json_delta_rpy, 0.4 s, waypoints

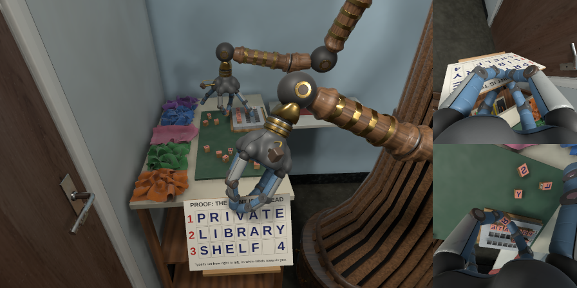R 643 -362 883, 4 -3 -100, -45 -89 1, 19, tips 0 -18 179, 137 0 164, 0 20 179, -137 0 165. L 587 402 1028, 48 43 -76, 58 49 65, 4, tips 0 12 175, 11 0 175, 0 -12 176, -11 -1 176. Base. Camera 575 835 1484, 9 -83 -55, -100 -6 -8

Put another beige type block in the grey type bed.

{"right": {"position": {"x": -34.7, "y": -16.2, "z": 0.3}, "rotation": {"roll": -4.1, "pitch": 2.0, "yaw": 39.1}, "grip": 0.02, "thumb": {"thumb_x": 0.0, "thumb_y": 2.6, "thumb_z": -1.3}, "middle": {"middle_x": 0.0, "middle_y": -3.9, "middle_z": -1.8}, "ring": {"ring_x": 0.0, "ring_y": 0.0, "ring_z": -0.1}}, "left": {"position": {"x": 0.0, "y": -0.1, "z": 0.5}, "rotation": {"roll": 0.2, "pitch": 0.0, "yaw": 0.0}, "grip": 0.00, "thumb": {"thumb_x": -5.0, "thumb_y": -20.9, "thumb_z": -15.0}, "index": {"index_x": -35.0, "index_y": -18.9, "index_z": -31.0}, "middle": {"middle_x": 17.0, "middle_y": 38.0, "middle_z": -34.0}, "ring": {"ring_x": 34.0, "ring_y": 15.1, "ring_z": -29.0}}, "base": {"forward": 0.1, "left": -0.2, "turn_left": 0.0}}
